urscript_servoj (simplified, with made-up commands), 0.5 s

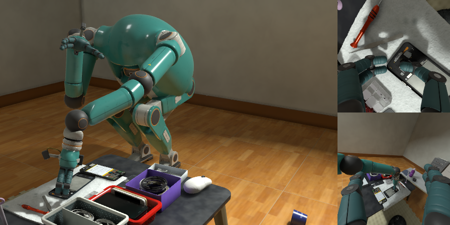R joints 85 6 -11 142 24 -90 76, 536 72 410, 61 78 -12, 77 -55 34, 126, tips 0 -75 146, 12 74 147, -12 74 147. L joints 112 41 -55 28 -112 60 -127, 845 261 15, 32 -4 -95, -71 -67 -22, 25, tips 0 21 129, 12 -21 130, -12 -21 131. Torso joints 5. Camera 1520 1090 610, -80 -52 -30, -54 84 1
right: servoj([1.4809, 0.1054, -0.1861, 2.4752, 0.4254, -1.5666, 1.3347])
right: rq_move(0)
right: set_thumb([0.000, -0.075, 0.146])
right: set_index([0.012, 0.074, 0.147])
right: set_middle([-0.012, 0.074, 0.147])
left: servoj([1.9618, 0.7074, -0.9633, 0.4861, -1.9468, 1.0555, -2.2135])
left: rq_move(205)
left: set_thumb([0.000, 0.021, 0.129])
left: set_index([0.012, -0.021, 0.130])
left: set_middle([-0.012, -0.021, 0.131])
set_torso([0.005])

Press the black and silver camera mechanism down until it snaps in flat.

left: servoj([1.9542, 0.7460, -0.9694, 0.5668, -1.9550, 1.0795, -2.1693])
left: rq_move(201)
left: set_thumb([0.000, 0.022, 0.130])
